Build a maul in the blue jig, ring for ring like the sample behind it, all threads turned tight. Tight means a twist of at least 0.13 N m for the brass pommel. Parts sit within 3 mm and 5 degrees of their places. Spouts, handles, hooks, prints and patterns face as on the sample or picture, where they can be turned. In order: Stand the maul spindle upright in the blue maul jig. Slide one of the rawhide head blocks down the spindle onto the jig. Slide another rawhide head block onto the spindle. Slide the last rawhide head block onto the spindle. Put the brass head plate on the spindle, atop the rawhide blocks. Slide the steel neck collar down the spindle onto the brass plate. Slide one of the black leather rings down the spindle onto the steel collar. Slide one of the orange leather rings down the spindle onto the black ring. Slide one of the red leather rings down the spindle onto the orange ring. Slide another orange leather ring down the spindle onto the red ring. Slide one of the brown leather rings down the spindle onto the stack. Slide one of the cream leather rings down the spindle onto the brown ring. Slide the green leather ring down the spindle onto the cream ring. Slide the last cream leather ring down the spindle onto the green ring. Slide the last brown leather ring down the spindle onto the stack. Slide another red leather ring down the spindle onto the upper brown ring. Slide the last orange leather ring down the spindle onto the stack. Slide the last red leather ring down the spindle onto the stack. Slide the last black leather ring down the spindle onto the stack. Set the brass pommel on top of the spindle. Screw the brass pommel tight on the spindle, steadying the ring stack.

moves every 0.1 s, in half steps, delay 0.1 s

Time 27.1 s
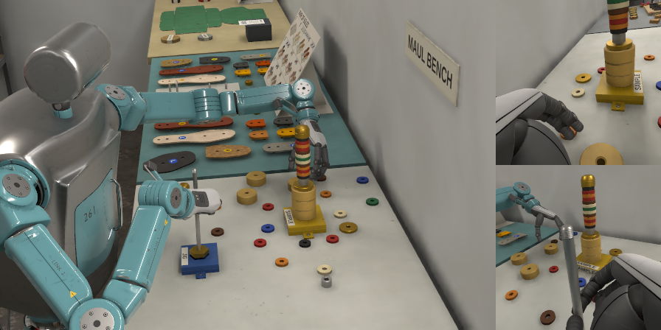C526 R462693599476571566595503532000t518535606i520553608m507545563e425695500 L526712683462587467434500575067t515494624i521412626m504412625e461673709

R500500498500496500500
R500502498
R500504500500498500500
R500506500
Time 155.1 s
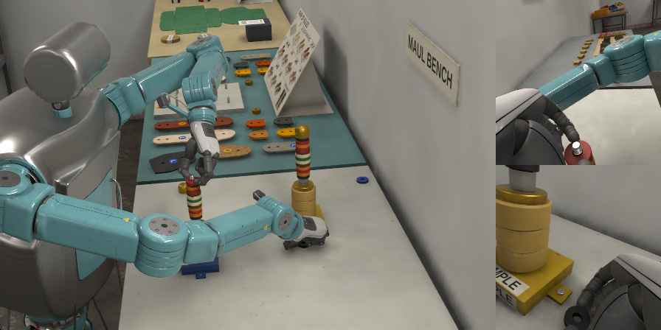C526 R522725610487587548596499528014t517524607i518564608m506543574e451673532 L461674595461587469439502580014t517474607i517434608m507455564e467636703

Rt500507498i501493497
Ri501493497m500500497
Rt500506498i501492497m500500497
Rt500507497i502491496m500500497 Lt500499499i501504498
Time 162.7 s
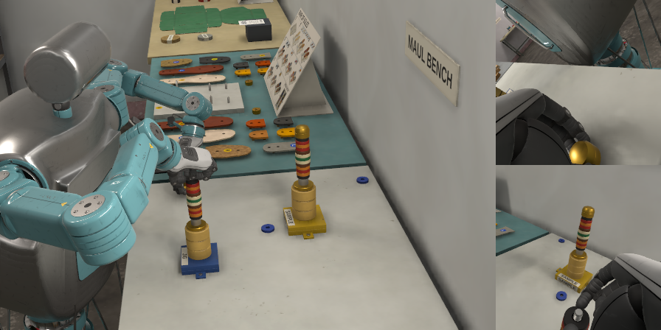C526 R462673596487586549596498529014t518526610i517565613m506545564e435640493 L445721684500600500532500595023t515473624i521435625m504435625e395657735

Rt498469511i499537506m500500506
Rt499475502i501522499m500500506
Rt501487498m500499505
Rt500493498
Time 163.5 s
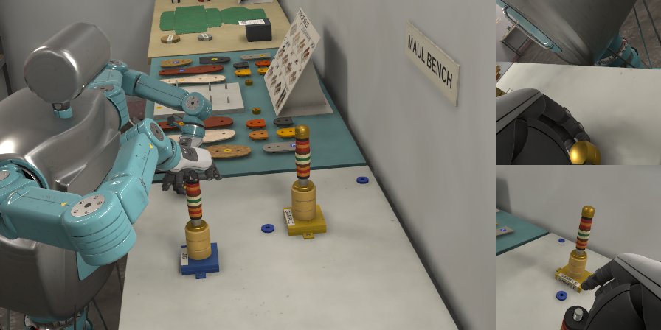C526 R462673596487586548596499529070t515489623i515604624m506544574e435640493 L445721684500600500532500595023t515473624i521435625m504435625e395657735

R515502451508498503500t500515501i500489501 L513450478502490500500
R516510453521496507500t500510500i500490500 L525440462500482500500
R515518463530494512500t500509499i500490499 L537434448498474500500
R513520476534494513500t500504499i500491499e456548464 L546432439500468500500
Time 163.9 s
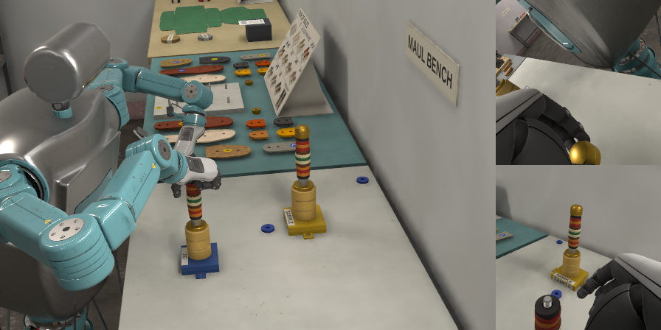C526 R465674587483581557595499530045t515506625i515588626m506544574e427645485 L449710678500600501523499597023t515473624i521435625m504435625e396656735

R508520485534494513500t500504500i500497500 L547432433500464500500
R505522491534494513500i500498500 L548432428500464500500
R505524495536494513500t501509500i501491500m500500498 L548432428498464500500
R504524499536492513500t500501500i500498500m500499500 L549432430498464500500
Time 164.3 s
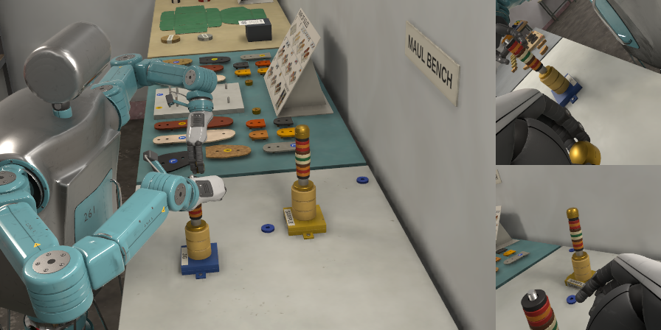C526 R466678585473562574594500535037t515511624i515582625m506544574e420656479 L459695664500600501498499600023t515473624i521435625m504435625e409655736

R498522512532494512500t500506500i500493500m500500499 L549432430498462498500
R492520525526496510500t500498500i500503500m500500501 L548434428500462500500
R485516537515496508500 L544436427498462500500
R484510541507498503500i500504500 L540438426498462500500
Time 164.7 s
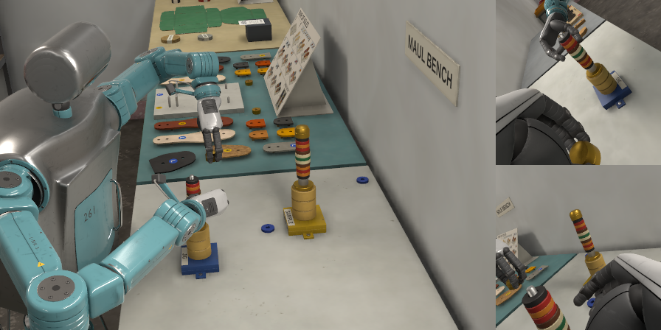C526 R465682589465542584592500538030t515515624i515578625m506543574e417667479 L470681649500600501471499596023t515473624i521435625m504435625e428651733

R484504531e513498506 L532442425500462498500e588458455
R492500513e508490503 L525448424500462500500e585448445
L517456421500462500500
L506464418498462500500
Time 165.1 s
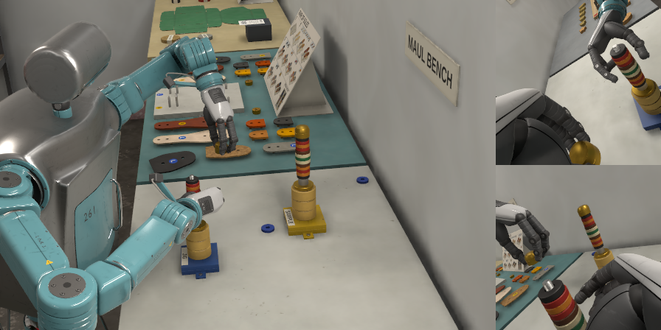C526 R462682594464541584592500539034t515513624i515580625m506543574e421668481 L476669632500600501446499584023t515473624i521435625m504435625e448642723

R500500500 L490474417498462498500
L474486415498462498500
L464494416498464500500
L458498421498470500500e537434394
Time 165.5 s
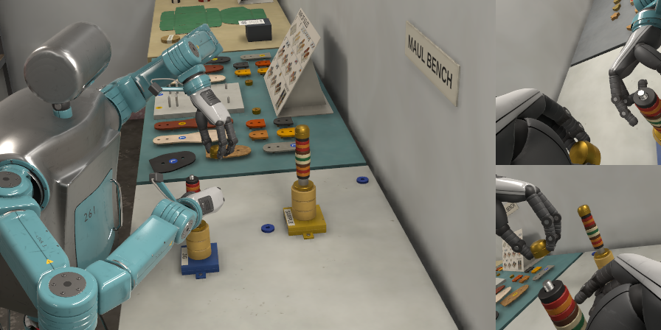C526 R462682594464541584592500539034t515513624i515580625m506543574e421667481 L474665617500600501427500569023t515473624i521435625m504435625e463630705

L460498433500478500500
L468496448500486500500
L481496468
L492498487
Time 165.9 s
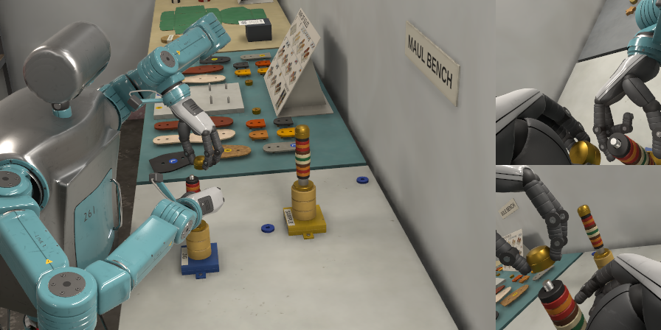C526 R462682594464541584592500539034t515513624i515580625m506543574e421667481 L466664601500600501416500555023t515473624i521435625m504435625e469618685

L498498498498500500500
hold
hold
L497500496500496500500
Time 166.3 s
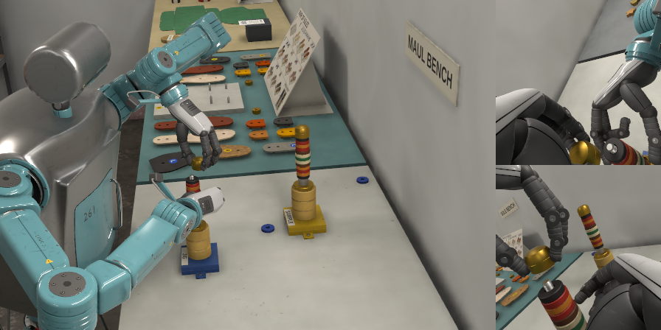C526 R462682594464541584592500539034t515513624i515580625m506543574e421667481 L465664600500600500416500555023t515473624i521435625m504435625e470617683

L495502493500488500500
L492502485500480500500
L487502482500472500500
L487502482500472500500
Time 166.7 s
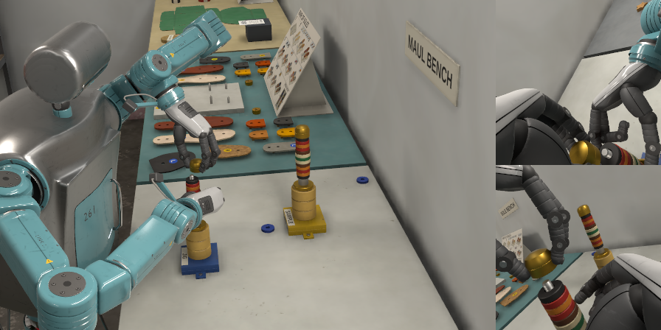C526 R462682594464541584592500539034t515513624i515580625m506543574e421667481 L464664598500600500411500545023t515473624i521435625m504435625e470615679

L490502485500478500500
L495502491500460500500
L497500496500424500500e475454423
L499498496500400500500e463446408
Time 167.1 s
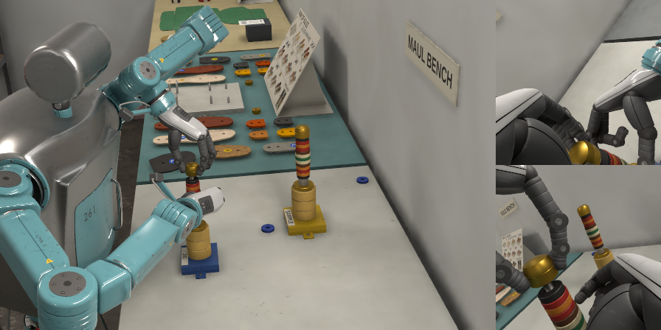C526 R463683594464541584592500539034t515513624i515580625m506543574e421667481 L462665596500600500402500518023t515473624i521435625m504435625e469610668

L500498498500392500500e449444410
L500498502500390500500
L500498502502390498500e461476427
L500500500502390500500e456476434
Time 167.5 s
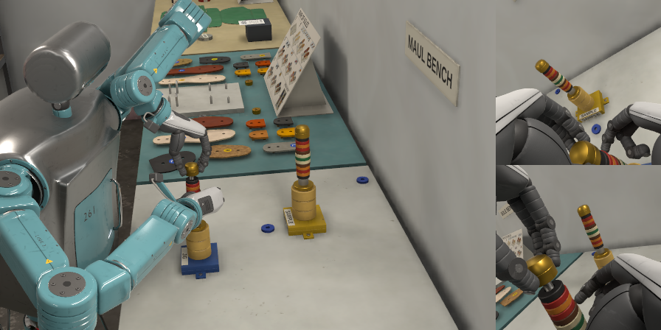C526 R462682594464541584592500539034t515513624i515580625m506543574e421667481 L462665596499600500418499442023t515473624i521435625m504435625e460599650

L500500498500392498500e476494447
L498500500500394498500e469490454
L498502502502396502500e424466446
L500498498500418500500e414462452
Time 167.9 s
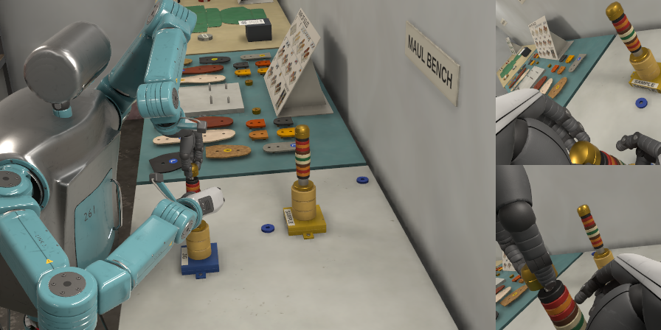C526 R463683594464541584592500539034t515513624i515580625m506543574e421667481 L462665596500600501485501401023t515473624i521435625m504435625e453597638

L499494496498460498500
hold
hold
hold
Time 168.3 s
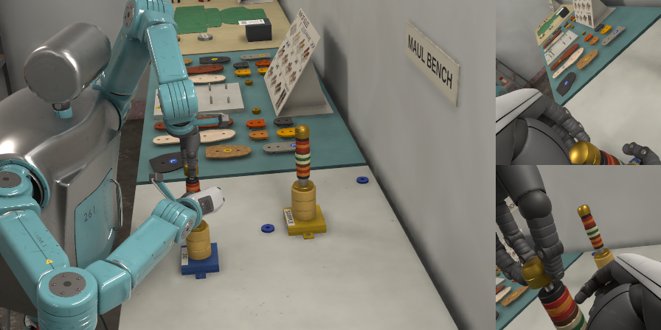C526 R463683594464541584592500539034t515513624i515580625m506543574e421667481 L462664595500600500512500401023t515473624i521435625m504435625e442592632

L500502500
L500508502
L500512502e495498497
L500510500
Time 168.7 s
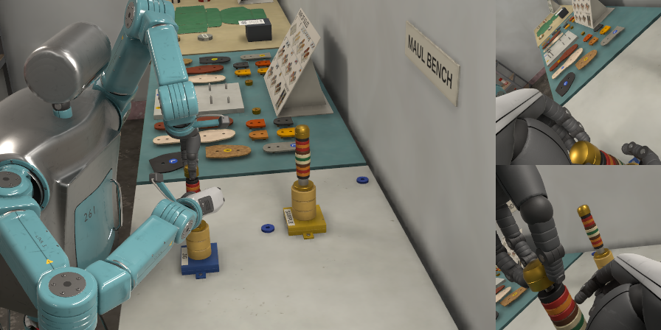C526 R463683594464541584592500539034t515513624i515580625m506543574e421667481 L462666596500600500512500401023t515473624i521435625m504435625e443592632

L500506500
L500498500
L500498500
hold
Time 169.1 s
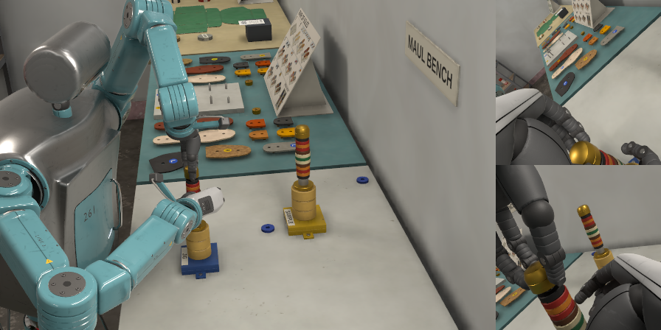C526 R463683594464541584592500539034t515513624i515580625m506543574e421667481 L462666596500600500512500401023t515473624i521435625m504435625e442592631

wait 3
Rt500506500i500494500
R498500502t500512500i500489500
Rt500512500i500488500
Rt500511500i500489500
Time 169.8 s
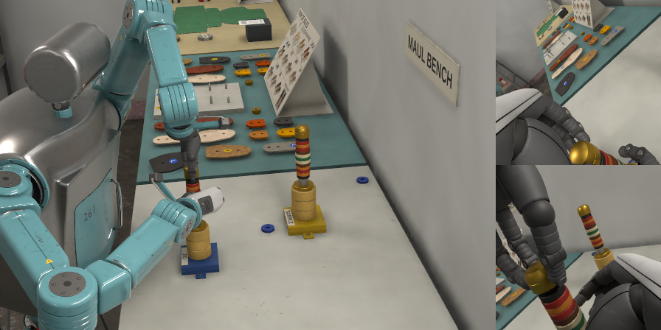C526 R462682594464541584592500539023t515521625i515573626m506543574e421667481 L462666596500600500512500401023t515473624i521435625m504435625e442592631

Rt500503499i500496499
Rt500508498i501491498m500500497
Rt501514496i502485496
Rt501515496i502485496m500500497 Lt502471490i499520493
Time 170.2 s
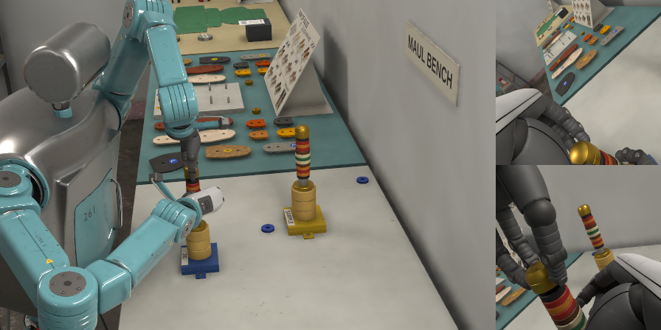C526 R462682594464541584592500539015t515525624i515568625m506544573e421667481 L462666596500600500512500401023t515473624i521435625m504435625e442592631

Rt501517496i502484496m500500497 L500500500500506500500
Ri502484495m500500497 L500502500500542500500t502472490i498519493e525506523
Rm500500497 L500502500500584500500t502473490e559520546
Rm500500497 L500500498498602500500m501509496e564524553
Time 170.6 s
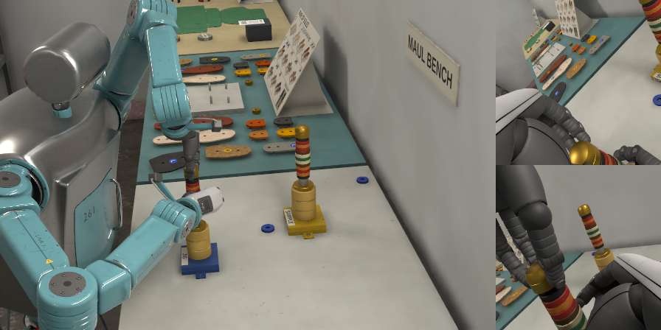C526 R462682594464541584592500539014t515526624i516567625m506544569e421667481 L462666596500600501491501400023t515474624i521436625m504436625e444592633

L500500498498606500500t503473491i499518494
Rm500500497 L500500498498606500500
L498500498500606500500
Rm500500497 L500500498500604500500
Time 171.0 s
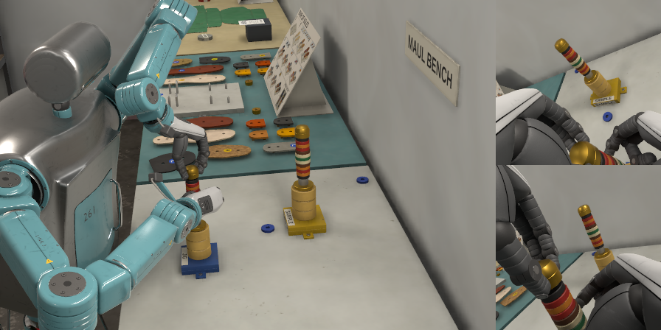C526 R462682594465541584592500539015t515526624i516567625m506544566e421667481 L462666595500600500423500436023t515474624i520435625m504436625e453595644

L500500500500604500500
L498500500500606502500
Rm500501499 L498500500500606502500e536542596
L500500500500606500500
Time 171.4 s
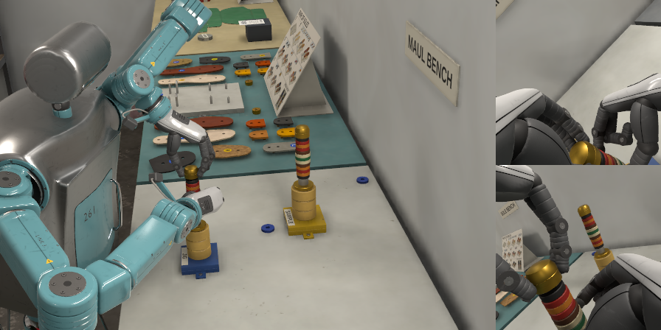C526 R462682594464541584592500539015t515526624i516567625m506544563e421667481 L462666595500600500400500509024t515474624i520435625m504436625e460599661

L498500500500606500500e531564601
L498500502500604500500
L500500502500604500500
L500500502500604500500
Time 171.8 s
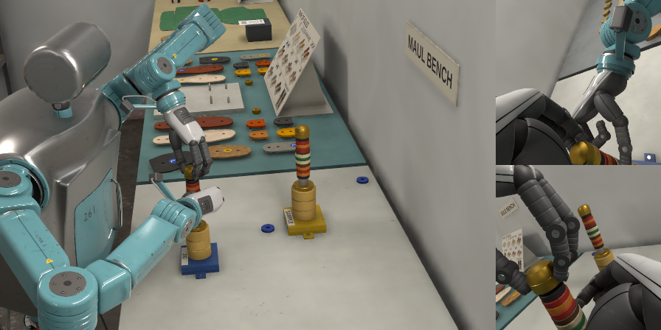C526 R462682594464541584592500539015t515526624i516567625m506545563e421667481 L461666595500600500428500570024t515474624i520435625m504435625e467612682

L500500502500602502500
L500500500500602502500
L500500500502602500500t501473491m501509497e528556486
L500500502502602500500
